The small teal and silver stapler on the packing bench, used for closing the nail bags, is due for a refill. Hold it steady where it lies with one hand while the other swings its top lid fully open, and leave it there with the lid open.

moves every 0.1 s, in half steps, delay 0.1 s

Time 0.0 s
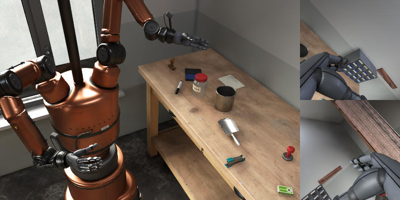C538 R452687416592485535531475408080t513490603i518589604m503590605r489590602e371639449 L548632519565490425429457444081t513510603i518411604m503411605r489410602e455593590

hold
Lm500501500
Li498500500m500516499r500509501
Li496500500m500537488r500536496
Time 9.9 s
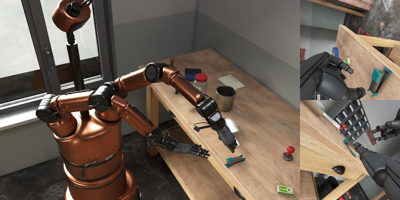C538 R549763477550586490582450473025t547587563i522621581m504629586r485621582e443695505 L582730460538591519456500590022t512485605i513437605m505463562r492466556e506677533

hold
R504502502 L498506497t500497500i500501500
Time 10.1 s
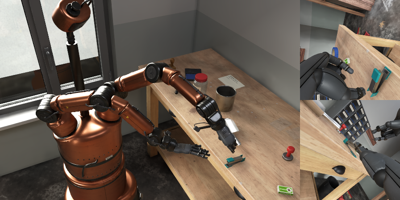C538 R549764477550586490582450473025t547587563i522621581m504629586r485621582e443695505 L582730460538591519456500590022t512485605i513437605m505463562r492466556e506677533

R509506507500498500500 L498516492t501492499i501507499m500500499r500500499
R520514509 L500532484t500496500i500503500m499500500
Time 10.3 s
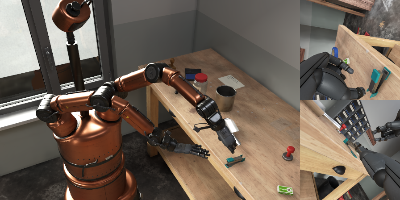C538 R550764478550586490582450473025t547587563i522621581m504629586r485621582e443696505 L582731460538591519456500590020t512483605i513438605m505463562r492466556e506677532

R529520510 L500546481t500501500i500500501r500501500
R536518509500498500500 L505554485m500500501r500500501
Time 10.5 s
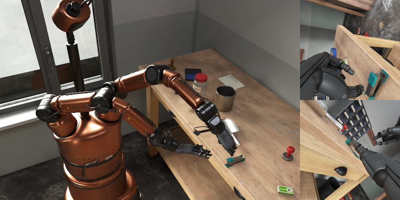C538 R552766479550586490582450474025t547587563i522621581m504629586r485621582e444698505 L582735458538591519456500590015t513480604i513441605m505464562r492466555e506679531

R536514506 L510552494i500498500
R527510502 L512540500499502498500
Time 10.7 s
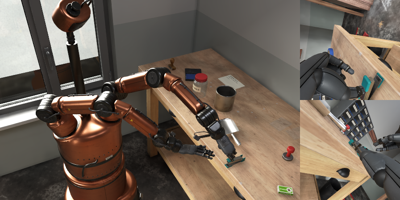C538 R556768479550586491583450474025t547587563i522621581m504629586r485621582e446703506 L583741457538591519456499590018t513482604i513439606m505464562r492466556e507681529

R517504501500500500500 L509524504
R507500500 L502510503500500500500
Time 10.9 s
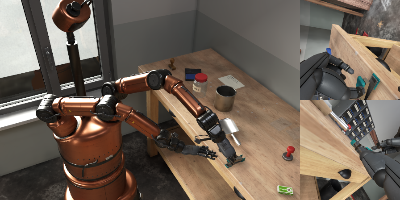C538 R559769480550586491583450474025t547587563i522621581m504629586r485621582e447708506 L584745457538591518457500590019t512483604i513438605m505464563r492466556e508684528

hold
hold
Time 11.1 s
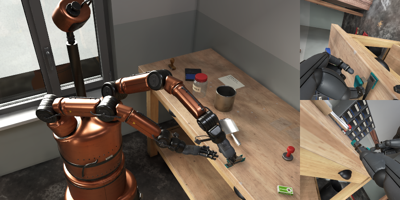C538 R559769480549587491583450474025t547587563i522621581m504629586r485621582e447710505 L584746457538591518457500590019t512483604i513438605m505464563r492466556e508684528

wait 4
L500498500
hold
hold
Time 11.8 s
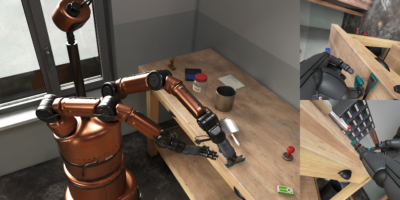C538 R559769480550586491583450474025t547587563i522621581m504629586r485621582e447710505 L584746457538591518457500590019t512483604i513438605m505464563r492466556e508684528

L502504503
L506510506
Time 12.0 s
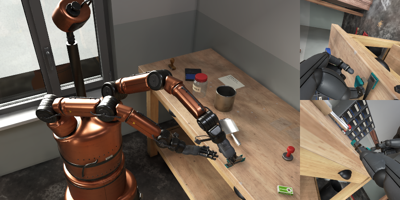C538 R559769480550586491583450474025t547587563i522621581m504629586r485621582e447710505 L584746457538591518457500590019t512483604i513438605m505464563r492466556e508684528

R500500500 L509512507
R501500497 L507510503t500494500i500505500
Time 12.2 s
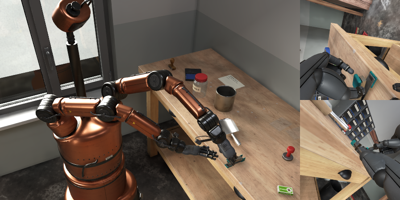C538 R559769480550586491583450474025t547587563i522621581m504629586r485621582e447710505 L585747458538591518457500590019t512483604i513438605m505464563r492466556e509685528

Lt500489500i500511500
R499500498 Lt500493500i500508500
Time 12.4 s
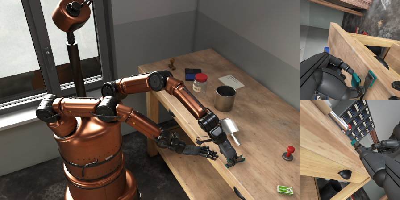C538 R559769479549586491583450474025t547587563i522621581m504629586r485621582e447710505 L586748458538591518457500590016t513480604i513440605m505464563r492466556e509686528

R500500500 Lt500494499i500505499m500500499r500500499
R502500499 Lt501493498i501506498m500500497r500500497
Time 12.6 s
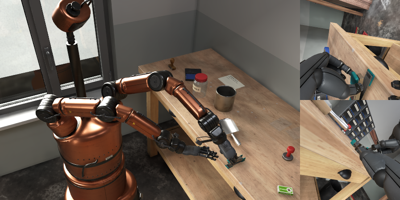C538 R559769479549586491583450474025t547587563i522621581m504629586r485621582e447710505 L586748458538591518457500590009t513476605i513445606m505464563r492466556e509686528

R501500497 Lt501490497i501509497
Lm500500497
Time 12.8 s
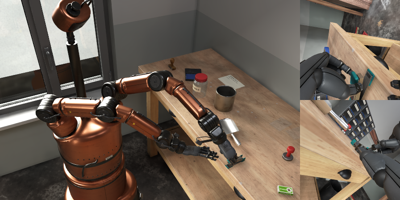C538 R560769479550586491583450474025t547587563i522621581m504629586r485621582e447711505 L586748458538591518457500590008t513475604i513445605m505463561r492466554e509686528

R499500498 Lt501489497i502511497m500500497r500500498
L499500503r500500498
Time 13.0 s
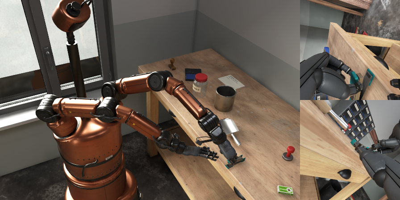C538 R560769479550586491583450474025t547587563i522621581m504629586r485621582e447711505 L586748458538591518457500590008t513475604i513446605m505463559r492466553e509686528

L497500507500504500500m500500497r500500498
R499500498 L495500510500510500500i501510497r500500498
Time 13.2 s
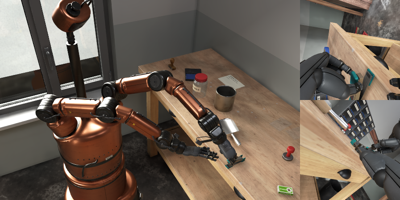C538 R560769479550586491583450474025t547587563i522621581m504629586r485621582e447711504 L585749458538591518457500590007t513475604i514446605m505463558r492466552e509686528

R501502497 L490500518500520500500
R501502497501502502500 L487500524500528500500m500500498r500500498
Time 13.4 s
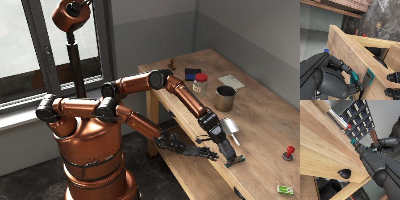C538 R560769478550586491583450474025t547587563i522621581m504629586r485621582e447711504 L585749459539591516462500592007t513475604i513446605m505463556r492466551e510685530

L484500528501530502500
L485500525501528502500m500500498r500499498
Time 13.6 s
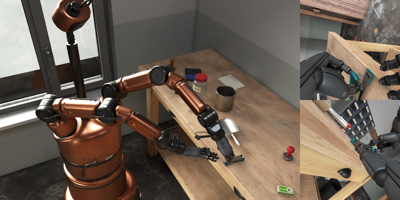C538 R560770478549587491583451474025t547587563i522621581m504629586r485621582e447712504 L583748462541591512472500596007t513475604i513446605m505463555r492466550e511683535

L488500519500522500500t501491498i501509498m500499498
L491500512500514500500t500496499i500505499
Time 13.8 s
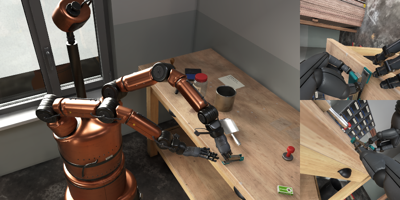C538 R560770478549587491583451473025t547587563i522621581m504629586r485621582e448712504 L582749465542591508482500598006t513474604i513447605m506463554r492466549e513682541

Lt500497499i500504499m500499500r500499500
L498498501500502500500m500500502
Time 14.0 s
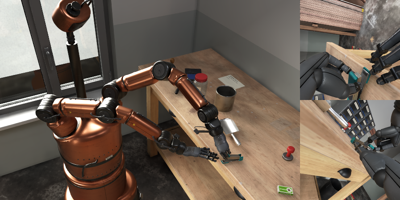C538 R560770478549587491583451473025t547587563i522621581m504629586r485621582e448712504 L581749465542591506486500599007t513474604i513446605m506462553r492465548e514682544

Lr500500501
Lm500501502
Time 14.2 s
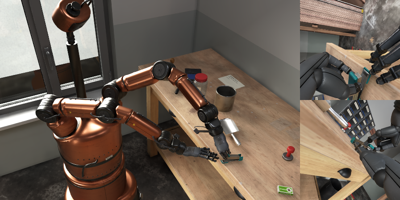C538 R560770478549587491583451473025t547587563i522621581m504629586r485621582e448712504 L581749465542591506486500599007t512475604i513446605m506462554r492464548e514682544

hold
L499498503504500500500
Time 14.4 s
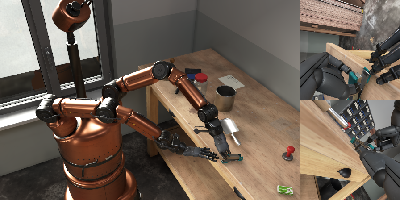C538 R560770478549587491583451473025t547587563i522621581m504629586r485621582e448712504 L581748465542591506486500599007t512475604i513446605m506463555r492465549e514682544

L499498503510502501500
L499498503515502502500
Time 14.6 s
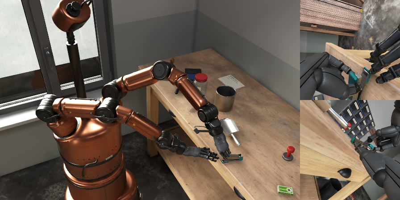C538 R560770478549587491583451473025t547587563i522621581m504629586r485621582e448712504 L581748466542590508487498599007t512475604i513446605m506463555r492465549e514682544

L498500504521502504500
L497500502518502503500
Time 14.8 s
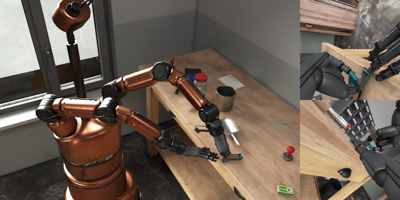C538 R560770478549587491583451473025t547587563i522621581m504629586r485621582e448712504 L581748466541590513488491599007t512475604i513446605m506463555r492465549e514683543

L498498501513502502500
R500500500
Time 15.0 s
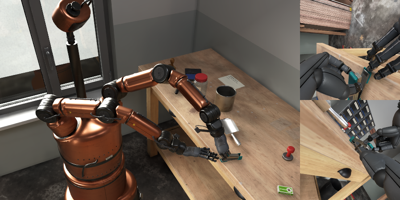C538 R560770478549587491583451473025t547587563i522621581m504629586r485621582e448712504 L581749467540590519489485598007t512475604i513446605m506463555r492465549e514684540

hold
hold
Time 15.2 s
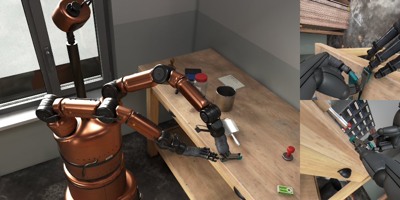C538 R560770478549587491583451473025t547587563i522621581m504629586r485621582e448712504 L581748467540589520489483598007t512475604i513446605m506463555r492465549e514684539

R500498500
L498500501
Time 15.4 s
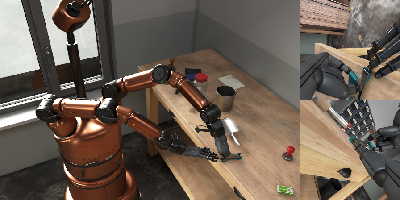C538 R560770478549587491583451473025t547587563i522621581m504629586r485621582e448712504 L581748467540589520489483598007t512475604i513446605m506463555r492465549e514684539

R503498501 L498502501
R505498501 L501502502
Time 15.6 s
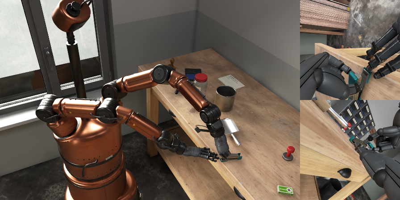C538 R560770478549587491583451473025t547587563i522621581m504629586r485621582e448712504 L581749467540589520489483598007t512475604i513446605m506463555r492465549e514684539

R510498501
R512498500 L500500500
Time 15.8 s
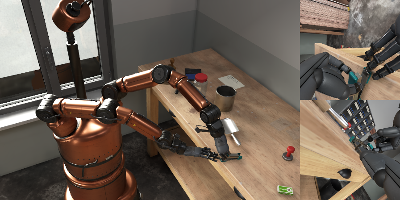C538 R561769478549587491583451473025t547587563i522621581m504629586r485621582e448713504 L581749467540589520489483598007t512475604i513446605m506463555r492465549e514684539

R513500499
R513498499
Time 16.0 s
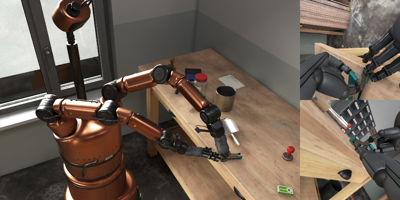C538 R562769478549587491583451473025t547587563i522621581m504629586r485621582e448716504 L581749467540589520489483598007t512475604i513446605m506463555r492465549e514684539

R511500498
R507500500 Lt500497499i500503499r500500501
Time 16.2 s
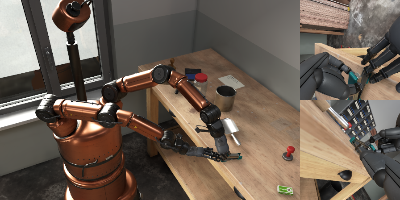C538 R564769478549587491583451473025t547587563i522621581m504629586r485621582e448719504 L581749467540589520489483598007t512475604i513447605m506463555r492465549e514684539

R503506501 Lt500499500i500501500r500500501
R502510499 Lt500501500i500499500r500500499
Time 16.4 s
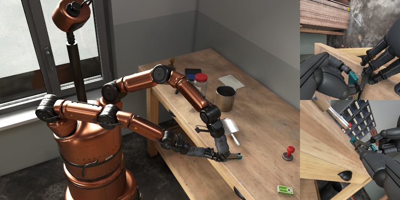C538 R564770478549587491583451474025t547587563i522621581m504629585r485621582e448722504 L581749467540589520489483598007t512475604i513446605m506463555r492465549e514684539

R500514500 Lt500503500i500497500r500500499
R500516500 Lt500505500i500496500
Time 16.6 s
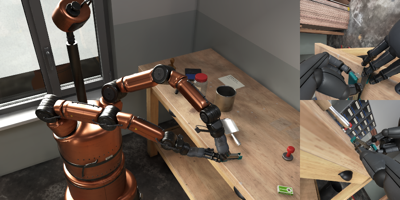C538 R565771478549587491583450474026t547587563i522621581m504631583r485621582e449723504 L581749467540589520489483598009t512476604i513445605m506463555r492465549e514684539

R498516501 Lt500504500i500496500
R497518499 Lt500503500m500500503r500501503
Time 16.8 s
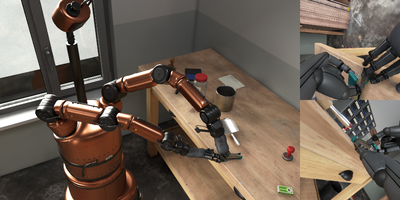C538 R565772478550586491582450474027t547587562i522621581m504632581r485621582e449725504 L581749467540589520489483598013t512478604i513443605m506463555r492465549e514684539

R497516499499500503500i500498502m499497504 L501500497490496499500t501502500i500498500m500500505r500501505
Rt499500501i500499501m499496505 L501502497482494497500m500500505
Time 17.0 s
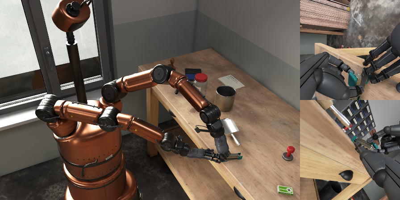C538 R565772478551586490582449474027t547588561i522622580m504633580r485621582e449725504 L581749467540589519489484598015t512480604i513441605m506463557r492466550e514684539

Ri500498502m499495506 L501502497479492496500m500500504r500500504
Ri500499501m499495507 L500500496479492496500
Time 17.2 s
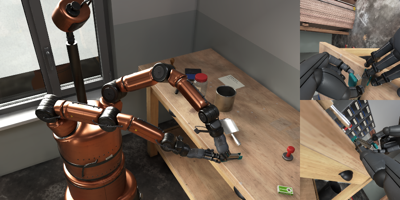C538 R565772478551586490582448474026t546588561i522622580m504633580r485621582e449725504 L581749466541590514486492599016t513481604i513440605m506464560r492466553e513683541

Ri501499500m499494507 L500500496486494499500
Rt500499502i501499501m499493509
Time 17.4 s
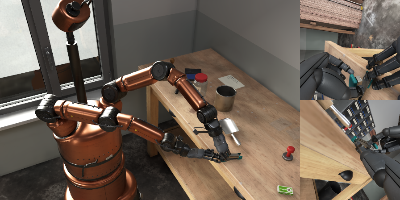C538 R565772478551586490582448474026t546588561i522621580m504633581r485621582e449725504 L581749466542590508483499598016t513481604i513440605m506464562r492466555e513682543

Ri500498501m499491511
Rt500499503i500498502m499492510 L500502500
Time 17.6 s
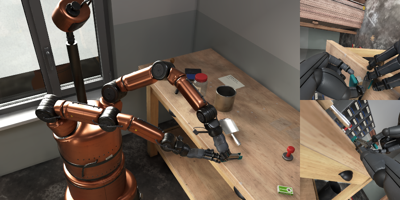C538 R565772478551585490582448474026t547588561i523621580m504633581r485621582e449725504 L581749466541591507482500598016t513481604i513440605m506464562r492466555e513681543

Lt500495500i500505500
Rm499492509 L505502501t500498500i500502500
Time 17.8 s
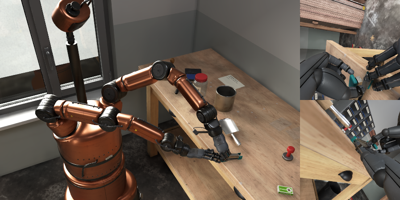C538 R565772478551585490581448474026t547587562i523620581m504632582r485621582e449725504 L581749466541591507482500598016t513481604i513440605m506464562r492466555e513681543

Rt499499502i500499502m499492509 L507502500t500489498i501510498m500500499r500500499
Rt500499502i500498502 L504502500500498500500t502480494i503518494m500500497r500500497
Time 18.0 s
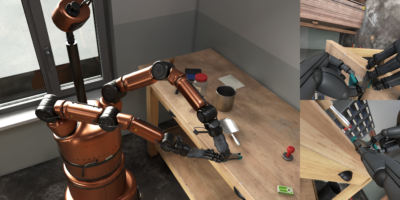C538 R565772478551585490581448474026t547587563i523620581m504632583r485621582e449725504 L581749466541591507482500598013t513479604i513443605m506464562r492466555e513682543

Rm499491509 Lt502474490i504523490
Ri500499501m499491510 Li503518492m500500497
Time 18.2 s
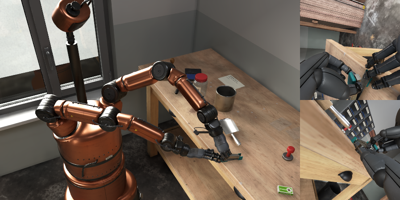C538 R565772478551585490581448474026t547587563i523620582m503631583r485621582e449725504 L582750466541591508481500598004t514473603i514450603m506464560r492466553e513682543

Rt500499501m500490510 L501498497t502479492i502519492m500500497r500500498
Rt501499501i500500501m500488512 Lt501482493i500516493r500500498
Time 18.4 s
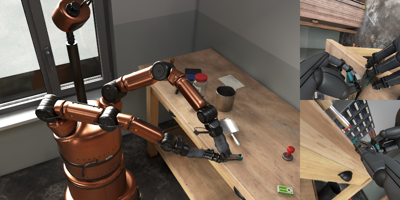C538 R565772478551585490581448474026t547587563i523620582m503631583r485621582e449725504 L582750466541591508481500598001t514471603i517451603m506464558r492466552e513682543

Rt500499501 Lt502480491i500519491m500500497r500500498
Rm501488512 L502496499t501485494i500511495r500500498
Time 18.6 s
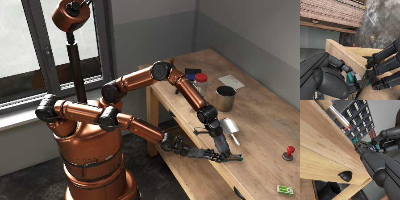C538 R565772478551585490581448474026t547587563i523620582m503631583r485621582e449725504 L581750466541591508481500598002t513472603i515451603m506464557r492466551e513682543

Rt499500501i499500500m501487512 L503492501t502484494i501513495m500500498r500500498
Rm501487513 L504488500t503481492i502516493m500500498r500499498
